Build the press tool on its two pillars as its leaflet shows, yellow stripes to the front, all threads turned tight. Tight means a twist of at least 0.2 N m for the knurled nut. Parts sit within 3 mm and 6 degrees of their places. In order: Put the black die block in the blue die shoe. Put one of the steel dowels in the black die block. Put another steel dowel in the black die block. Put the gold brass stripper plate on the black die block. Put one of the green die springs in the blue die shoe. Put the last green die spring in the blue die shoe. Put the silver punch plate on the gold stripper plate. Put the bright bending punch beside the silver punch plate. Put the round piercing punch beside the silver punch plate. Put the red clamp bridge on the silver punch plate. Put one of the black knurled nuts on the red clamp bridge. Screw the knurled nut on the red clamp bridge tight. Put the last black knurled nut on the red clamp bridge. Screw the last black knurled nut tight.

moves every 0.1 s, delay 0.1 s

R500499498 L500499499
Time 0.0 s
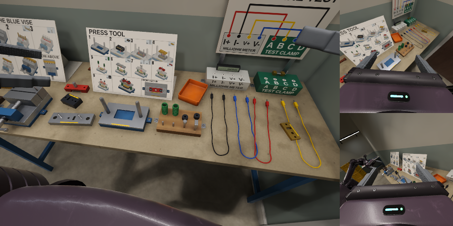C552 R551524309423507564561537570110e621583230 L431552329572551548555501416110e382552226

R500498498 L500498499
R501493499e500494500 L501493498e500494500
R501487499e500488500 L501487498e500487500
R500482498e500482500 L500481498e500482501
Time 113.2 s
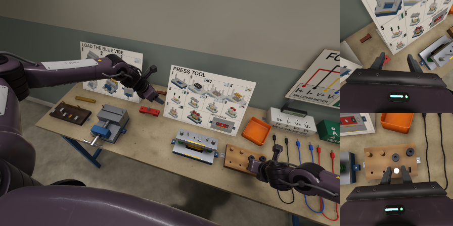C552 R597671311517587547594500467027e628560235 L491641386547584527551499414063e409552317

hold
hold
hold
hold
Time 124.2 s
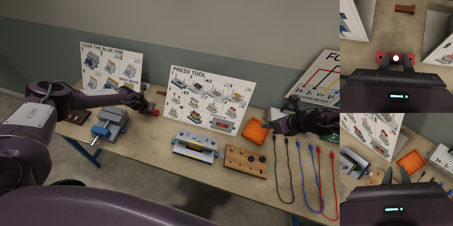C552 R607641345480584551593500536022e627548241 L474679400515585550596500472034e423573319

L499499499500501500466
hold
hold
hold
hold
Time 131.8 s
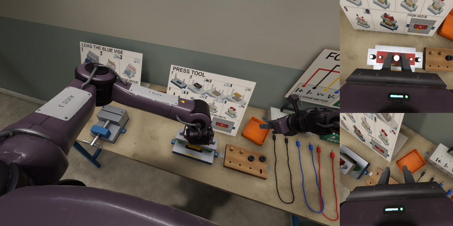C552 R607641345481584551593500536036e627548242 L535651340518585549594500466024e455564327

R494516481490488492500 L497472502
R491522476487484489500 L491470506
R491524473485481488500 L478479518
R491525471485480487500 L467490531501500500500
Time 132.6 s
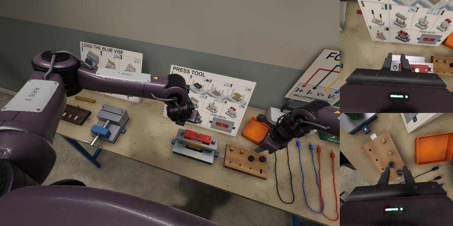C552 R602661325495600508564497577036e618547259 L518638357518585550594500466024e434556327

R499524491496495497500 L459503538e468492490
R500516497 L460502537
R500508498 L461502536501500500500
L465503532
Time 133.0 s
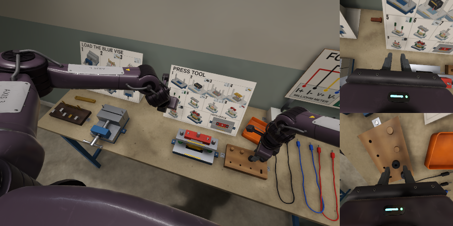C552 R601671321500600500557500582036e614553264 L500640375518584550594500467024e419553322

L473502524
L482501515
L492500507501500500500
L499499501
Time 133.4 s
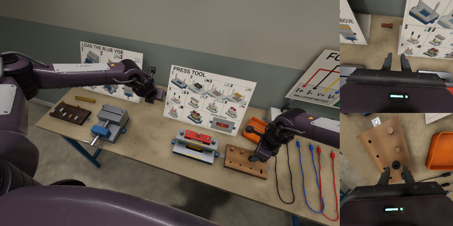C552 R601672321500600500557500582036e614554264 L488641387518584551594500467024e413553319

hold
hold
hold
hold
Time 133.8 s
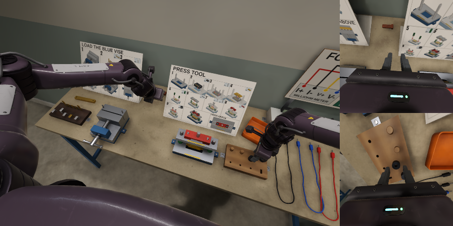C552 R601672321500600500557500582036e614554264 L488641387518584551594500467024e413553319

R499499499
hold
R499499499
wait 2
R499501499
R499508499
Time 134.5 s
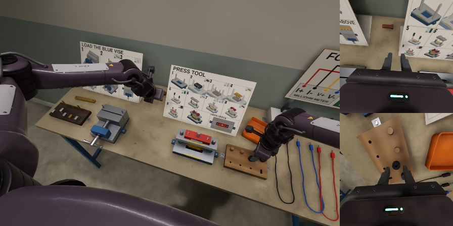C552 R601672321500600500557500582036e614554264 L488641387518584551594500467024e413553319

R500516499
R500518498
R500515499
R500508499
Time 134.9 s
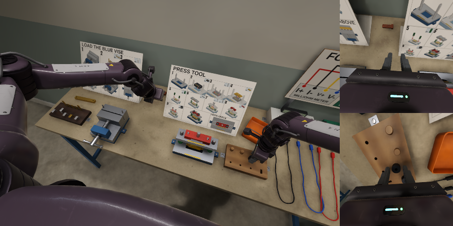C552 R600678321500600500557500582036e612557266 L488641387518584551594500467024e413553319

hold
hold
R500499499500500499463
hold
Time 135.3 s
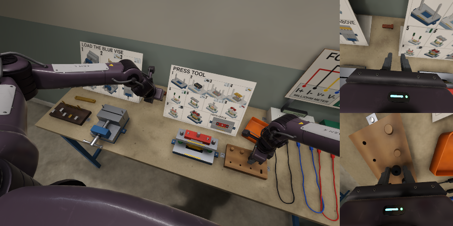C552 R600680321500600500557500582036e611559266 L488641387518584551594500467024e413553319

hold
hold
hold
hold
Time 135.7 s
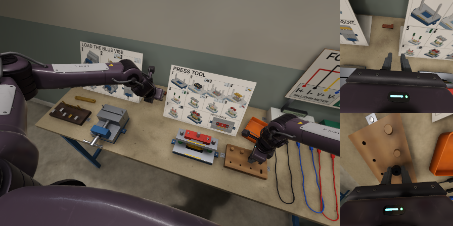C552 R600680321501600500557500582025e611559267 L488641387518584551594500467024e413553319

R500498498
R499489499
R496478500500499500500
R487469502500497501500
R477464504500495500500
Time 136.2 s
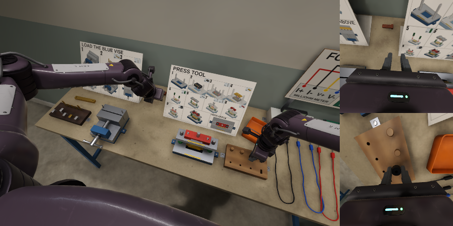C552 R599674321501600500556500583025e612556266 L488641387518584551594500467024e413553319

R467464507500493500500
R460465509500491500500
R457467509499490500500
R455469510499490500500
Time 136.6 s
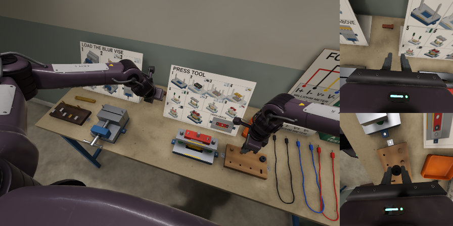C552 R584658326501600500545499589025e611548268 L488641387518584551594500467024e413553319

R454473511500491500500
R452476511500491500500
R451481511500490500500
R450484512500490500500e463492523
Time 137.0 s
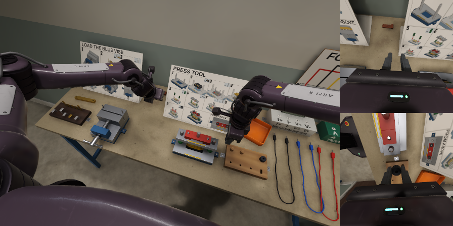C552 R563647331501600500532500595025e602542276 L488641387518584551594500467024e413553319

R449487512500490500500e460494522
R448489512500491500500
R448490512500491500500
R452494511500491500500
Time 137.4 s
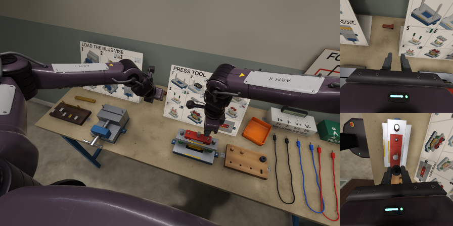C552 R540641337501600499517500598025e586539286 L488641387518584551594500467024e413553318

R463504508501493500500
R476515505501495501500
R489519502
R498517499
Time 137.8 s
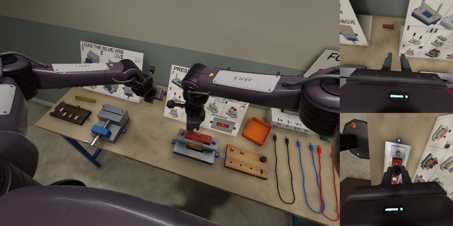C552 R525645341501600500508500600025e571542290 L488641387518584551594500467024e414553319

R501510498
hold
hold
hold
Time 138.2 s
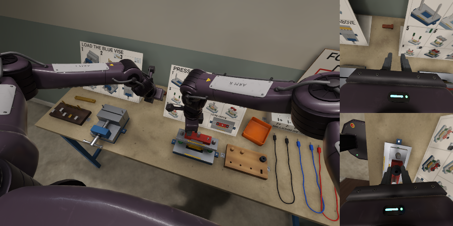C552 R525649341500600500508500600025e568546291 L488641387518584551594500467024e413553318

hold
hold
R503499498
hold
hold
